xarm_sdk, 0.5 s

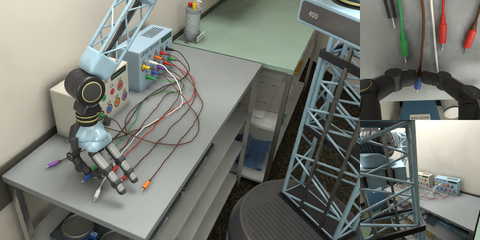R 862 -128 25, 7 12 -99, -55 83 6, 3, tips 0 -16 158, 30 126 156, 0 11 160, -30 126 156. Base. Camera 1052 678 790, -42 -70 -57, -87 49 4
arm.set_servo_cartesian([861.9, -128.4, 24.7, 176.5, 7.2, -146.7])
arm.set_gripper_position(17)
arm.move_thumb(0.0, -15.6, 157.7)
arm.move_index(30.3, 125.9, 155.8)
arm.move_middle(0.0, 10.7, 159.7)
arm.move_ring(-30.3, 126.0, 155.5)
base.move(0.0, 0.0, 0.0)

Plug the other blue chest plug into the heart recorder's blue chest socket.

arm.set_servo_cartesian([814.3, -183.2, 69.2, 175.8, 6.6, -171.9])
arm.set_gripper_position(0)
arm.move_thumb(0.0, -5.6, 151.5)
arm.move_index(30.3, 125.8, 155.8)
arm.move_middle(0.0, -5.6, 149.7)
arm.move_ring(-30.3, 125.7, 156.0)
base.move(0.1, 0.0, 0.0)
